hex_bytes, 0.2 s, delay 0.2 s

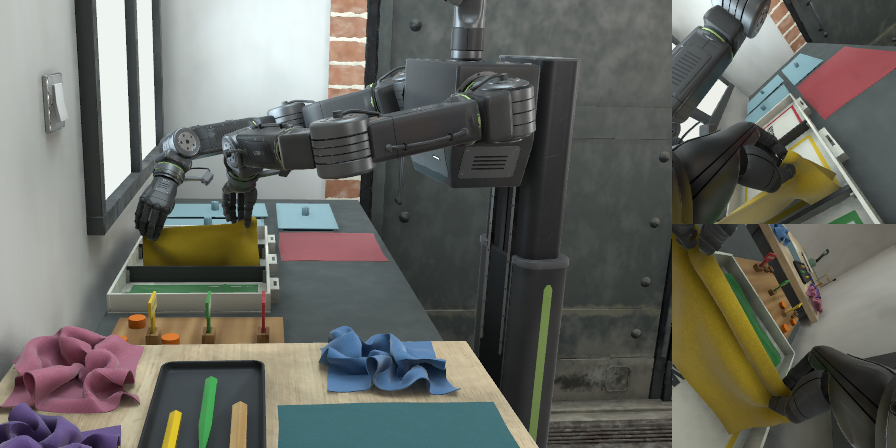R -359 402 1434, -30 95 -4, 7 -2 -100, 0, tips 14 29 104, 17 40 105, 4 39 106, -10 39 102, -23 40 92. L -174 375 1453, -1 100 2, 22 2 -97, 0, tips 16 -39 102, 17 -52 104, 4 -41 107, -11 -42 103, -23 -43 92. Base. Camera 501, 1 25 97, 100 -3 0

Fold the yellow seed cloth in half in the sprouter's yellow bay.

8107B28527CC8057FEFFF8008008008008008008008008008008008008008008008077B185C800800800FFF800800800800800800800800800800800800800800800800800800
